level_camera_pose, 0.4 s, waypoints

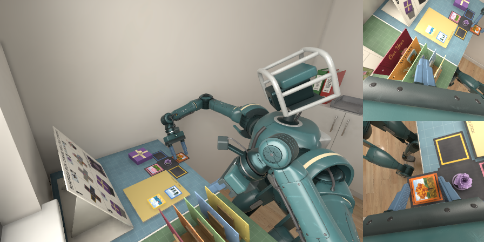R 12 603 854, 37 80 -46, -78 0 -63, 64. L 99 379 390, -49 81 33, 56 1 83, 0. Base. Camera 624, 1 42 91, 100 -3 0
R503651463537580454422500437064 L525595348451581533556501583000 B500500500

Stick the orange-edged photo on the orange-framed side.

R505648465538580454423500437064 L525595348450580533556501583000
